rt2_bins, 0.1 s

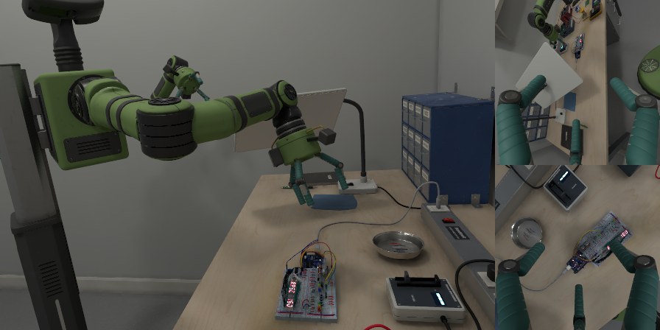R 390 -546 170, 7 -41 -91, -86 -49 15, 102. L 421 37 377, -11 -85 -52, -89 32 -34, 102. Camera -98 -1060 432, 51 82 -24, 83 -55 -10

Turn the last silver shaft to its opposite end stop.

0 128 129 129 124 127 128 0 128 128 128 128 128 128 0
